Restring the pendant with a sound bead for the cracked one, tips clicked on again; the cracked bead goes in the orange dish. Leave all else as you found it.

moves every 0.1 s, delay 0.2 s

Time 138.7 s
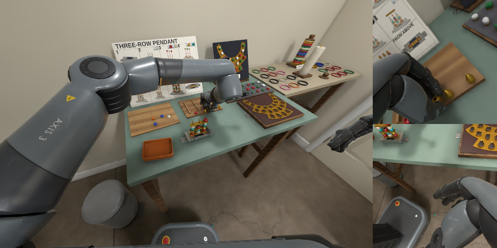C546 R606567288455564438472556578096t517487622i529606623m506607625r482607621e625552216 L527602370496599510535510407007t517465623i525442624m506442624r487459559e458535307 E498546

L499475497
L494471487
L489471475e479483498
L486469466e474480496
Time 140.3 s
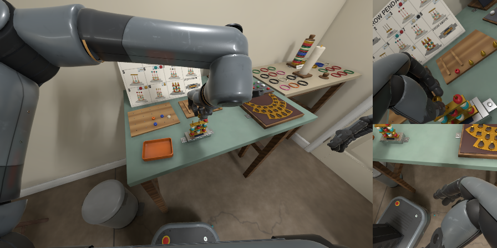C546 R606567288455564438472556578096t517487622i529606623m506607625r482607621e625552216 L512577331496599510535510407007t517465623i525442624m506442624r487458557e434515300 E498546

L500503500
L500506499t499495500i500502500
L500507499t499497500i500501500m500503499r500500501
L500507500
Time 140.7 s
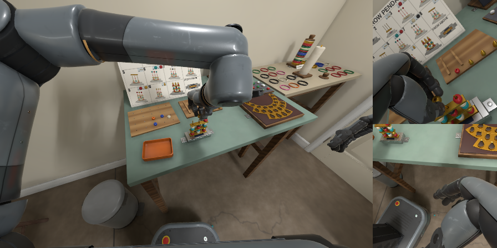C546 R606567288455564438472556578096t517487622i529606623m506607625r482607621e625552216 L512577331496599509535510407007t516466623i525442624m506442624r486458557e435516300 E498546

L500512500t500496499r500501502
L500515500t500497499m500502499
L500511500t500499500m500501500r500500499
Lt500501500i500499500m500499500
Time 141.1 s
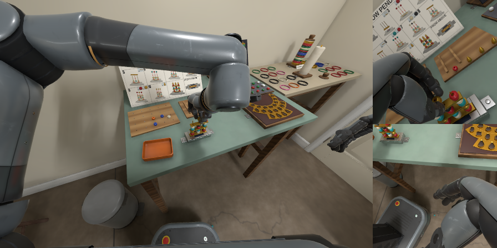C546 R606567288455564438472556578096t517487622i529606623m506607625r482607621e625552216 L512582331496599509535510407008t516466623i525441624m506442625r487458559e435517301 E498546

Lt500502500m500498500r500499499
Lt500502500i500498500m500498500
Lt500503500i500497500m500497500
Lt500506500i501494500m500493500r500501501
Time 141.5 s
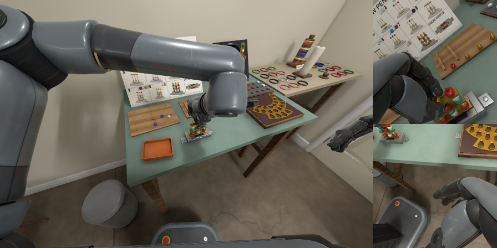C546 R606567288455564438472556578096t517487622i529606623m506607625r482607621e625552216 L512584331496599509535510407011t516467624i525440625m506440625r487458558e436518302 E498546

Lt501505500r500501504
Li500496500r500501505
Lr500501506
Li500499500r500501505
